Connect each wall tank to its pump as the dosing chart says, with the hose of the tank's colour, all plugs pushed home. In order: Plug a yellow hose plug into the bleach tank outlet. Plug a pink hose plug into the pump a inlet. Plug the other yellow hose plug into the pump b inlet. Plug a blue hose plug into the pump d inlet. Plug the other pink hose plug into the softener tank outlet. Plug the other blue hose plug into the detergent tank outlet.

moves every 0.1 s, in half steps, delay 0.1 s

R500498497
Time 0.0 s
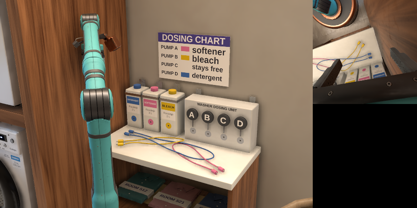C519 R420606700500600500422500563110

E506510
E521534
E541568
E561599
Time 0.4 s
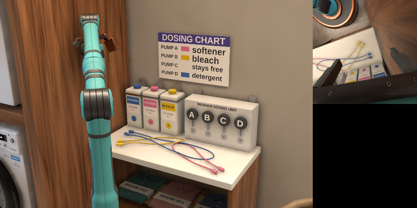C519 R420606700500600500422500563110

E572619
E574622
E565606
E546575
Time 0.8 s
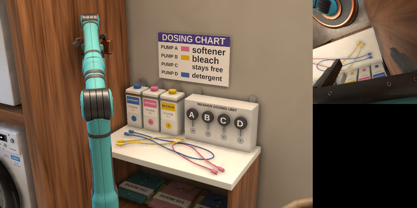C519 R420606700500600500422500563110

hold
hold
hold
hold
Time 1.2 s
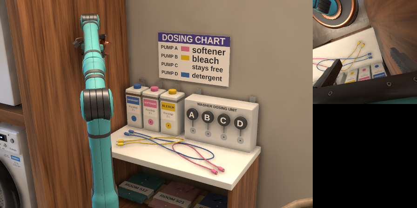C519 R420606700500600500422500563110

hold
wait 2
R503502497505488496460
R508510501509474495460
R514520502515456491460
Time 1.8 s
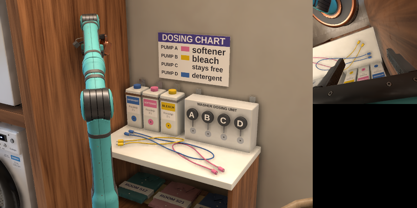C519 R420606700501600500421500561095

R521530505522440490460
R526544505527426491474
R531554505532420492500
R531564504534416495500
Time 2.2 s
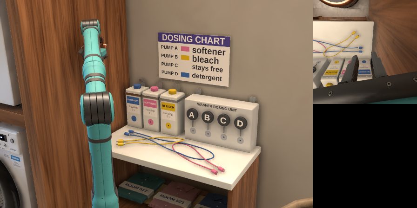C519 R424613702504599515403500526029

R531570504535416499500
R530576504534416504500
R532580504534418508500
R530582504533420511500
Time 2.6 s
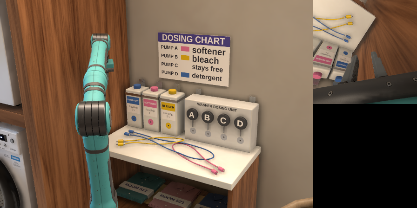C519 R429626703490594533404499474029

R531586502529422514500
R532590502527422518500
R532596502523422520500
R534602503520424522500
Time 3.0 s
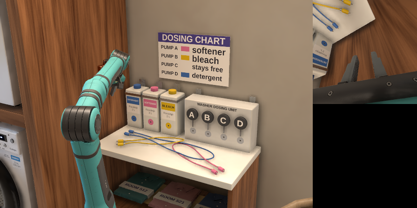C519 R435642704464585538427499431029

R532608502518424525500
R535618504513426525500
R534626503511426526500
R534636503507432525500
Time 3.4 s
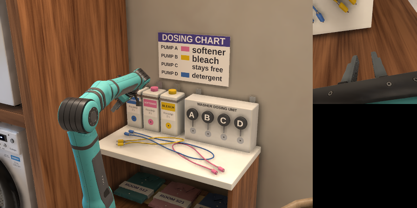C519 R441662704437574523465500406029

R532640501503438524500
R526634499501450518500
R520620498501464512500
R512594498500478506500
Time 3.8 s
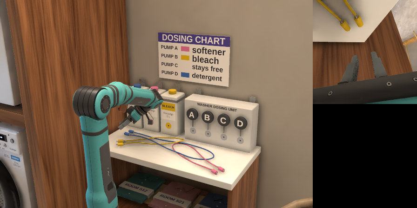C519 R446684705424564502497500400029

R506568498
R502536498
hold
R500502498
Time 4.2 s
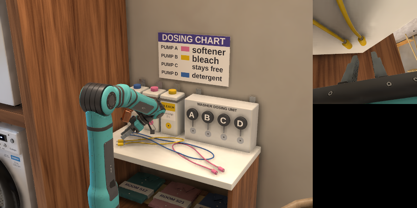C519 R448698705422562495507500400029

hold
hold
R494518498
R488536497500498498500
R486548499
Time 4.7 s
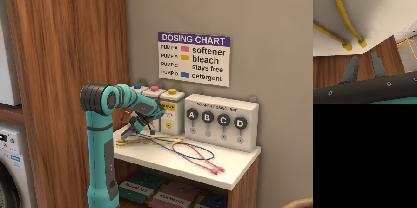C519 R447700705422562495507500400029

R488544499
R494536498498500498500
R496522498
R500510498
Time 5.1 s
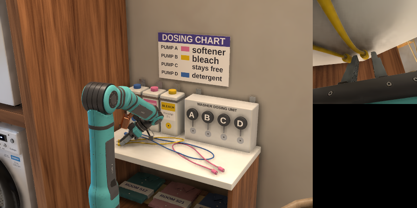C519 R446708705423563494508500400029

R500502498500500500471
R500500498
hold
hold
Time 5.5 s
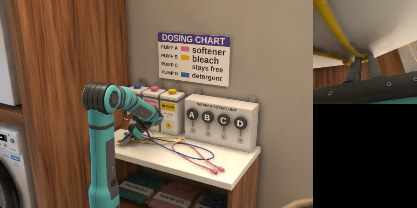C519 R446709705423563493508499400016

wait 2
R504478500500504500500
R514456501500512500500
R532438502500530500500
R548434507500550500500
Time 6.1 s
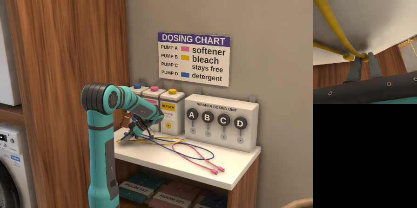C519 R446706705423563495505499400017

R564440508500568500500
R573448512502580500500
R580458513502586500500
R581468516502590499500
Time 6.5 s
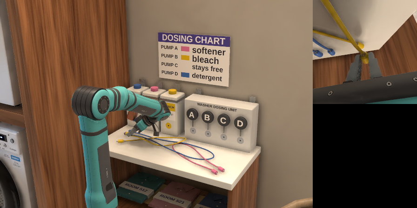C519 R457696707426563523469499405016

R581476517502590499500
R579482518501590497500
R578486519500590497500
R578490520501590498500
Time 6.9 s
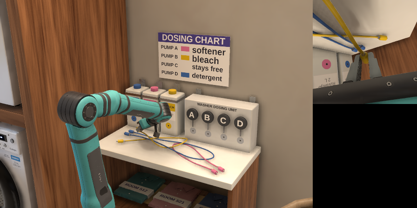C519 R471691710448563558425499434016

R578494523501588498500
R577498524502588496500
R572500525501582496500
R565502524501576496500
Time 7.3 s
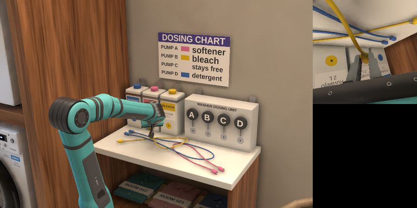C519 R486690715490564577401499489016

R555504523502564498500
R545504521502552498500
R537506518502542498500
R533506517501536498500
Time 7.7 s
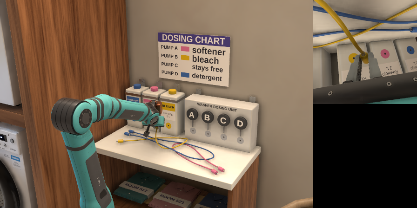C519 R496691719520563575403500526016

R530508516501532498500
R527510516502530499500
R526512515500526500500
R523514516500522500500
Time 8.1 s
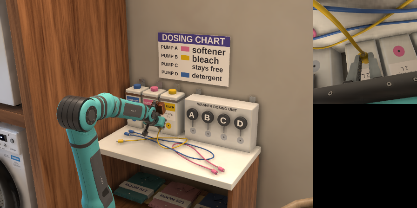C519 R501693722535563570410500544016

R518516513500516500500
R512514509
R505506504502504499500
hold
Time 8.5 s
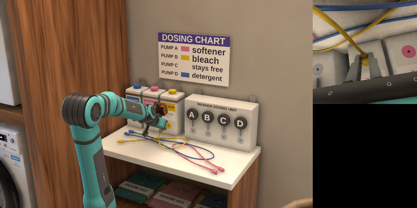C519 R505696725541563566415500552016

hold
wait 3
R501498497
R500496496
hold
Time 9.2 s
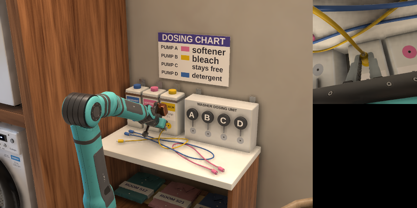C519 R505696725541562566415500552016

hold
hold
R502500499498500501508
R506506506490502506500
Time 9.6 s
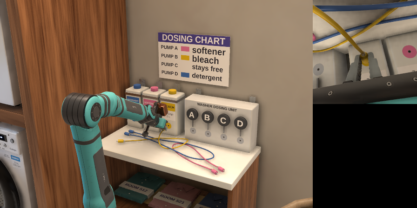C519 R505696725541562566415500552016

R511510514481504512500
R513508520483504511508
R510500520
R509496513
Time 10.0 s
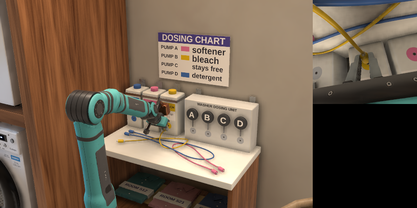C519 R506698727539570560416500554017

R507494510
R505494508
R504494507
R502492503
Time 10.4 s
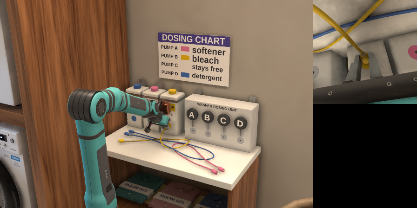C519 R508698729538571559416500554017

R501490502
R501486502
R501484502
R501486502
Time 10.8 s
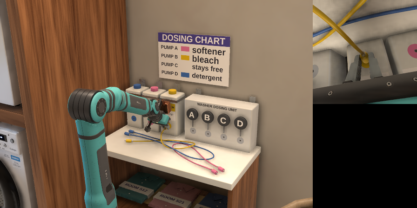C519 R508696730538571559416500554017

R501490502502500499508
hold
hold
R502500499
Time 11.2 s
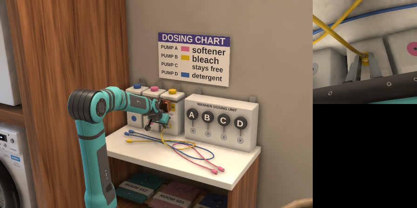C519 R508695730538571559416500554017

R502502499
hold
R499502498
hold
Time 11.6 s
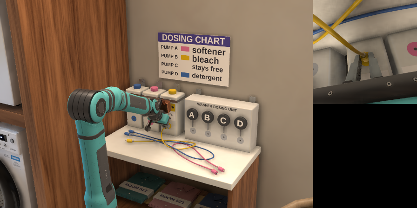C519 R508696730538571559416500554017

hold
hold
R499498498502500499490
R499498498503500498500
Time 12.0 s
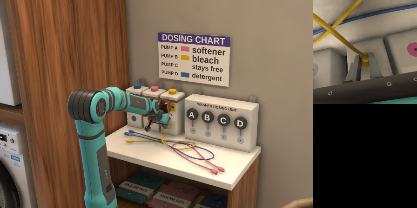C519 R508696730539571560416500554017

R499498498503500498500
hold
R500496500
R503496501
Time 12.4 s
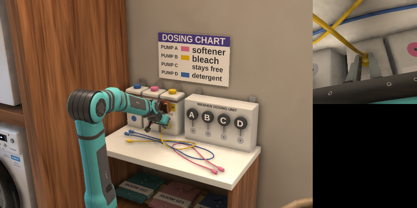C519 R508696730539569561416500554016

R505496504
R505496508
R509498513
R511498517
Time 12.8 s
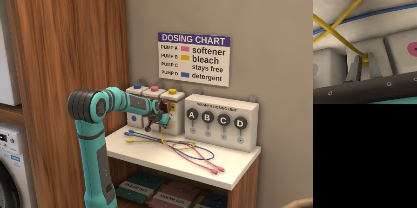C519 R508696730539570560416500554016

R514498522
R514498522
R513498520
R514498517
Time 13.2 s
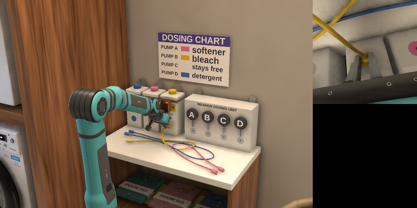C519 R509696731538571559416501554016

R509498511
R504498502
R501498497
R500498496
R500498496
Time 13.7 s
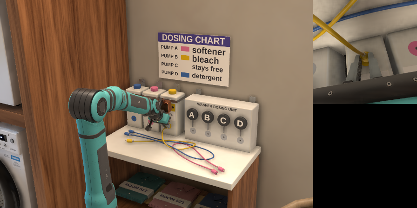C519 R509696731539570560416500554016

hold
R500498496502502499500
hold
hold
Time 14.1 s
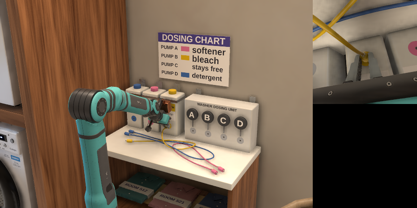C519 R509696731539569561416500554016

hold
R500498496500500500513
hold
hold
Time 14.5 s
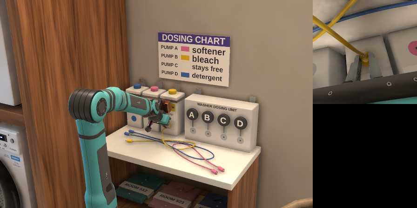C519 R509696731539569561416500554017

hold
hold
hold
R494482483500504500500
R489466462500508500500
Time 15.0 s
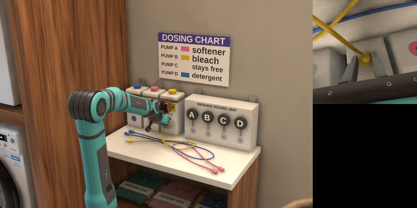C519 R509696731539569561416500554029

R493450428502518499500
R504444403502532499500
R523448380502548499500
R538456368502560496500
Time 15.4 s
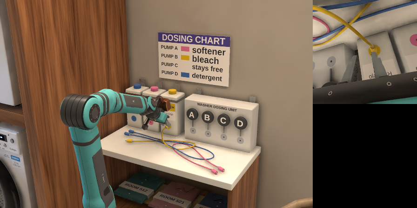C519 R508688718547568556424500565029

R552468362502570496500
R558476362501576496500
R566484363501578496500
R568490364501580494500
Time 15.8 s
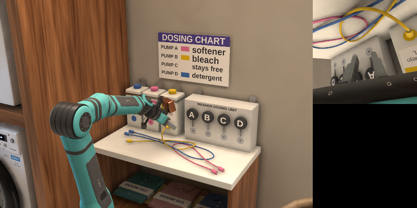C519 R517683694567567532457500590029

R570496365500580494500
R572500366500582494500
R574506369497582493500
R573510370496582494500
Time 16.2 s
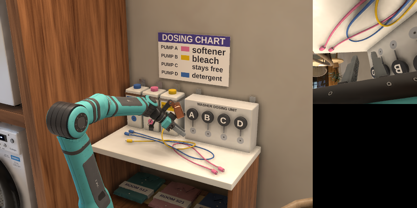C519 R528682673576565503497499600029

R574516372495582494500
R574520375497582495500
R575528377496582495500
R574534380494580496500
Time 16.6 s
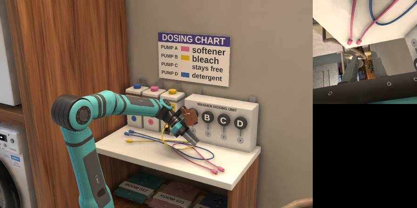C519 R542685651570563465545499589029

R567544392494572499500
R556548412496560498500
R537550439496542499500
R522544462497526498500
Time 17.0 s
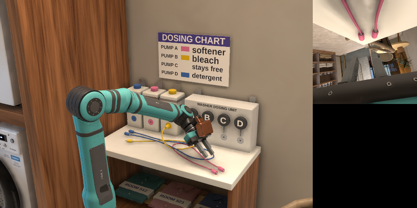C519 R554692632549561438579500562029

R510530482
hold
hold
hold
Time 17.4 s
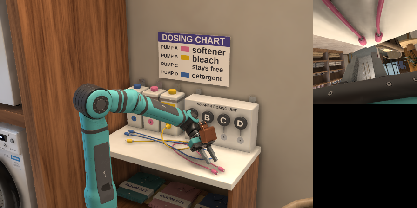C519 R557698628542560432585500552029

hold
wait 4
R501518494502500501500
R505538489
R506548487501502503500
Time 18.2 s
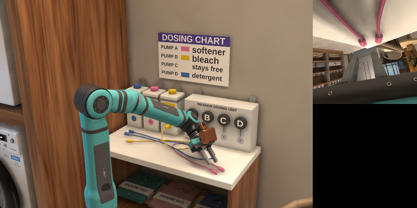C519 R557700627542560432585500552029

R506544490
R501534494502500501500
R499524497
hold
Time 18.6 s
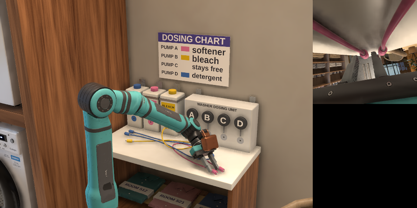C519 R558708626541561432586501552029

R498502499500500500471
hold
R498498499
hold
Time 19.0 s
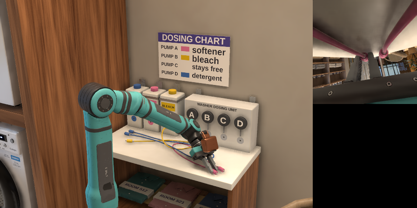C519 R558709626541561432586500552015

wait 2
R497476505500496500500
R492454514500490500500
R483434536500472500500
R472428558500454500500
R466434581500436500500
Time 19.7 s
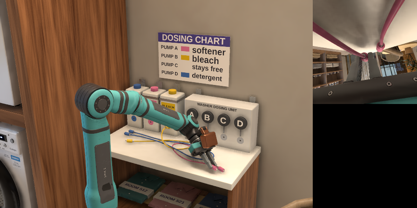C519 R558704627543561433584501555015

R461442595501426498500
R460454605501418499500
R460464608502414499500
R462474607502414499500
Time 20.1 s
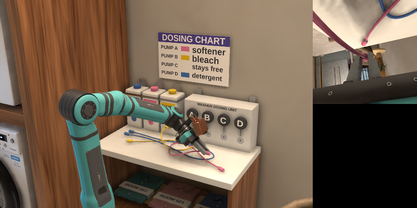C519 R551692644568560458552501586015

R464480607502414499500
R465486608502414499500
R466490608502412500500
R469494609504414500500
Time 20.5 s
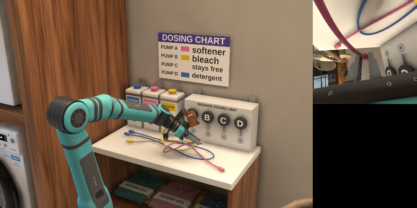C519 R545689663580560497502502600016

R470498605504418500500
R475502593504428501500
R482504576502440501500
R486504563503452499500
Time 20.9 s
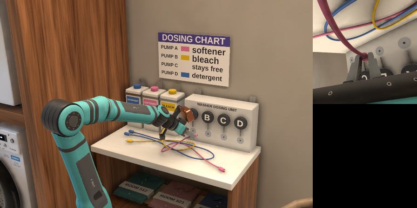C519 R540688682571561536455501589016

R490504553503460499500
R490506547503464500500
R493508543503468500500
R493510543501470499500
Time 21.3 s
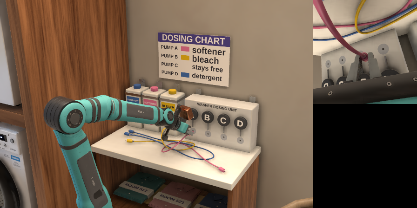C519 R538690692559560554432500574016

R496512541501472499500
R495516542500472500500
R496518539500476500500
R500520533502482499500
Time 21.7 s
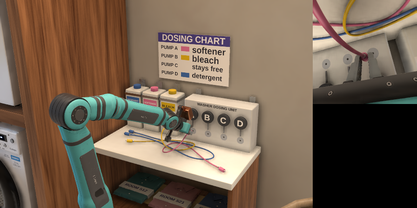C519 R537692699550560563422500562016

R502518523502488499500
R501510512
hold
hold
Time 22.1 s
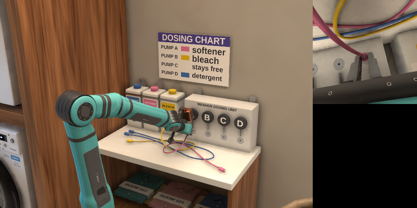C519 R537696704543559568416500554016

hold
R503500508
R508500516501498502500
R511500521
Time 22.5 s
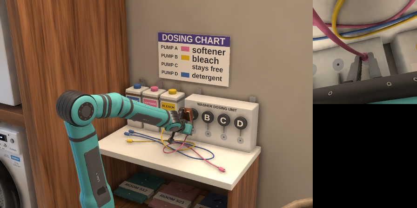C519 R538696705543559568415500553016

R510498520
R508496516
R508496514
R507498512
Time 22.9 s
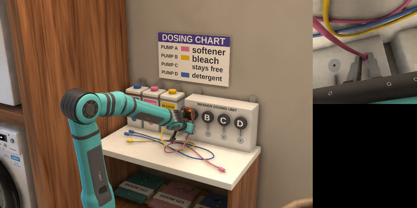C519 R540696709542559569415499553016

R507498512
R508498516
R510498520
R512498523
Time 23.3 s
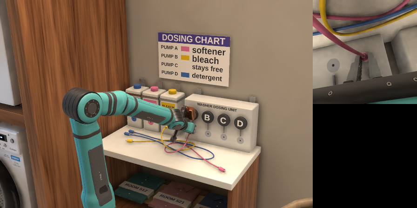C519 R540696710542560568415499553015

R515498528
hold
hold
R507496515
